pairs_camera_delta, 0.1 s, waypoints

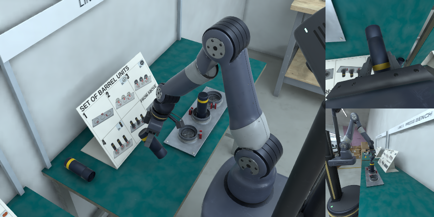R -52 117 1228, -32 76 57, -18 54 -82, 44. Base. Camera 1069, -1 -72 -69

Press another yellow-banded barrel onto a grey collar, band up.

position x=+28 y=-19 z=+13 rotation rx=+2.7 ry=-6.7 rz=+4.4 grip=-12 | base forward=+0 left=+1 turn_left=+0.0
